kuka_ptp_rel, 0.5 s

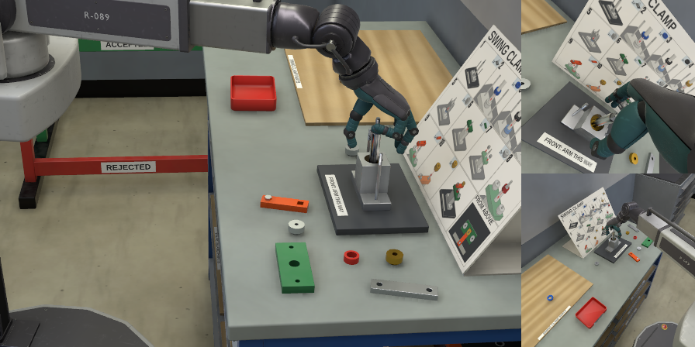R joints 10 90 113 11 -61 -23, 718 -77 980, -10 -2 -99, 98 16 -10, 70, tips 15 5 122, 24 90 123, 6 90 123, -9 31 78, -19 32 70. Torso joints 686. Camera 589 -1377 1661, -5 86 -50, 100 7 3

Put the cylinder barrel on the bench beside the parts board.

PTP_REL {A1 -0.03, A2 -3.11, A3 0.6, A4 0.35, A5 3.05, A6 -0.68}
GRIP(70.6)
